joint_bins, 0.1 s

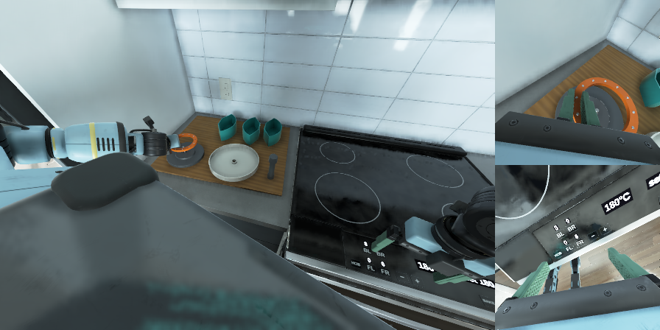R joints 70 45 -60 120 76 -107 68, 380 -207 1015, 0 0 -100, 0 -100 0, 110. L joints 63 94 -80 115 19 -62 -78, 398 631 1004, 54 61 -57, 76 -65 2, 13. Torso joints 510. Base. Head 32 45. Camera 92 43 1438, 60 37 -71, 53 -85 0

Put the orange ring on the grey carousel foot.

128 128 128 128 128 128 128 255 127 126 127 127 128 127 127 0 128 128 128 128 128 128
